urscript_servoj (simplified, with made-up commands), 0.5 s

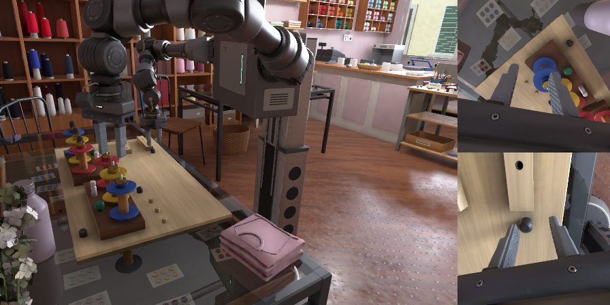R joints 89 55 -122 130 -64 -21 52, 346 -348 59, 0 0 -100, -95 -31 0, 42. L joints 116 31 -120 87 -75 23 6, 580 303 281, 0 0 -100, 68 -74 0, 42. Torso joints 758. Base. Camera 633 1032 548, -41 -84 -36, -91 42 4
right: servoj([1.5496, 0.9588, -2.1293, 2.2609, -1.1180, -0.3621, 0.9021])
right: rq_move(157)
left: servoj([2.0294, 0.5447, -2.0990, 1.5255, -1.3124, 0.3972, 0.1013])
left: rq_move(159)
set_torso([0.758])
set_base([0.000, 0.000, 0.0000])

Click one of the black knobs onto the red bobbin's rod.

right: servoj([1.5459, 0.8719, -2.1056, 2.2273, -1.1298, -0.3379, 0.8975])
left: servoj([2.0568, 0.6673, -2.0954, 1.6319, -1.3359, 0.3628, 0.1447])
set_base([0.006, 0.000, -0.0436])
